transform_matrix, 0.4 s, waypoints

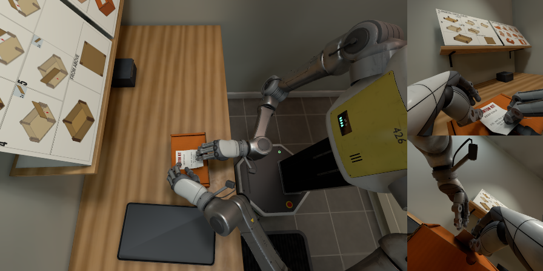R 555 -8 110, 84 3 -54, 54 2 84, 0, tips 18 45 134, 24 58 135, 6 57 135, -11 53 131. L 622 38 129, 18 -62 -76, -88 23 -40, 15, tips 16 -35 134, 25 -66 135, 6 -66 135, -11 -68 131. Base. Camera 570 160 814, -4 -34 -94, -100 4 3
right matrix: -0.035 0.536 0.844 0.555 0.999 0.024 0.026 -0.008 -0.007 0.844 -0.536 0.110; gripper: 0.000; thumb: 0.018 0.045 0.134; index: 0.024 0.058 0.135; middle: 0.006 0.057 0.135; ring: -0.011 0.053 0.131
left matrix: -0.428 -0.885 0.184 0.622 -0.747 0.232 -0.623 0.038 0.509 -0.404 -0.760 0.129; gripper: 0.015; thumb: 0.016 -0.035 0.134; index: 0.025 -0.066 0.135; middle: 0.006 -0.066 0.135; ring: -0.011 -0.068 0.131
base: 0.000 0.000 0.000

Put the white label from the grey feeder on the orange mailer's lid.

right matrix: -0.035 0.536 0.844 0.556 0.999 0.024 0.026 -0.009 -0.006 0.844 -0.536 0.110; thumb: 0.014 0.055 0.130; index: 0.024 0.052 0.133; middle: 0.006 0.053 0.133
left matrix: -0.427 -0.885 0.184 0.623 -0.748 0.232 -0.622 -0.001 0.508 -0.403 -0.761 0.109; gripper: 0.016; thumb: 0.016 -0.034 0.134
